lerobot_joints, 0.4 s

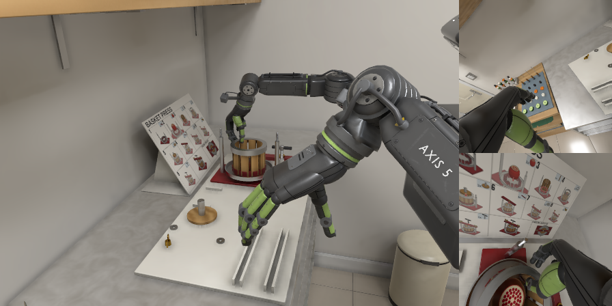R joints 104 61 -107 57 81 -72 45, 547 -573 148, -15 16 -98, 65 -73 -22, 27, tips 15 25 124, 24 68 126, 6 67 125, -10 41 62, -22 39 57. L joints 112 65 -73 124 87 -96 58, 405 247 318, 0 -1 -100, -100 -1 0, 96, tips 15 12 123, 21 -106 124, 4 -106 125, -13 -107 122, -28 -104 102. Torso joints 425. Base. Camera 436 693 626, 10 -92 -39, -99 -10 -4
{"right_j1.pos": 104.3, "right_j2.pos": 61.3, "right_j3.pos": -107.1, "right_j4.pos": 56.6, "right_j5.pos": 80.9, "right_j6.pos": -72.3, "right_j7.pos": 44.9, "right_grip.pos": 29, "right_thumb_x.pos": 14.9, "right_thumb_y.pos": 25.1, "right_thumb_z.pos": 124.3, "right_index_x.pos": 23.7, "right_index_y.pos": 67.6, "right_index_z.pos": 125.5, "right_middle_x.pos": 6.1, "right_middle_y.pos": 67.3, "right_middle_z.pos": 125.0, "right_ring_x.pos": -10.4, "right_ring_y.pos": 40.9, "right_ring_z.pos": 62.4, "right_little_x.pos": -21.5, "right_little_y.pos": 39.3, "right_little_z.pos": 56.7, "left_j1.pos": 112.1, "left_j2.pos": 65.0, "left_j3.pos": -73.3, "left_j4.pos": 123.7, "left_j5.pos": 86.7, "left_j6.pos": -96.1, "left_j7.pos": 58.3, "left_grip.pos": 100, "left_thumb_x.pos": 15.1, "left_thumb_y.pos": 12.0, "left_thumb_z.pos": 123.1, "left_index_x.pos": 21.1, "left_index_y.pos": -105.6, "left_index_z.pos": 124.2, "left_middle_x.pos": 4.0, "left_middle_y.pos": -106.2, "left_middle_z.pos": 125.3, "left_ring_x.pos": -12.5, "left_ring_y.pos": -106.9, "left_ring_z.pos": 121.5, "left_little_x.pos": -28.1, "left_little_y.pos": -104.4, "left_little_z.pos": 102.2, "t1.pos": 425.4, "forward.pos": 0.0, "left.pos": 0.0, "turn_left.pos": 0.0}

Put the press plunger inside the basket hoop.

{"right_j1.pos": 104.5, "right_j2.pos": 61.2, "right_j3.pos": -106.9, "right_j4.pos": 56.2, "right_j5.pos": 80.9, "right_j6.pos": -72.6, "right_j7.pos": 44.6, "right_grip.pos": 38, "right_thumb_x.pos": 15.0, "right_thumb_y.pos": 19.1, "right_thumb_z.pos": 124.6, "right_index_x.pos": 23.7, "right_index_y.pos": 74.6, "right_index_z.pos": 125.5, "right_middle_x.pos": 6.1, "right_middle_y.pos": 74.3, "right_middle_z.pos": 125.0, "right_ring_x.pos": -10.3, "right_ring_y.pos": 40.0, "right_ring_z.pos": 65.9, "right_little_x.pos": -21.5, "right_little_y.pos": 39.3, "right_little_z.pos": 58.7, "left_j1.pos": 112.1, "left_j2.pos": 65.0, "left_j3.pos": -73.3, "left_j4.pos": 123.7, "left_j5.pos": 86.7, "left_j6.pos": -96.1, "left_j7.pos": 58.3, "left_grip.pos": 100, "left_thumb_x.pos": 15.1, "left_thumb_y.pos": 12.0, "left_thumb_z.pos": 123.1, "left_index_x.pos": 21.1, "left_index_y.pos": -105.6, "left_index_z.pos": 124.2, "left_middle_x.pos": 4.0, "left_middle_y.pos": -106.2, "left_middle_z.pos": 125.3, "left_ring_x.pos": -12.5, "left_ring_y.pos": -106.9, "left_ring_z.pos": 121.5, "left_little_x.pos": -28.1, "left_little_y.pos": -104.4, "left_little_z.pos": 102.2, "t1.pos": 425.4, "forward.pos": 0.0, "left.pos": 0.0, "turn_left.pos": 0.0}
